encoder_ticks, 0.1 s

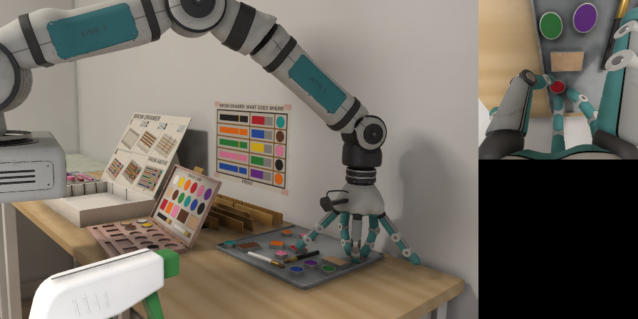R joints 12 62 66 0 51 -58, 719 -140 24, 0 0 -100, 70 71 0, 31, tips 0 -24 146, 113 -37 129, 14 19 147, -14 19 146, -111 -36 131. Torso joints 681. Base. Camera 111 -809 347, 44 89 -15, 90 -44 2
2186,2755,2802,2050,2631,1392,31,0,-24,146,113,-37,129,14,19,147,-14,19,146,-111,-36,131,681,0,0,2048

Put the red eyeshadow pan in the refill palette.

2185,2762,2797,2050,2629,1393,30,0,-23,146,113,-37,129,13,17,147,-13,18,146,-113,-37,129,680,0,0,2048
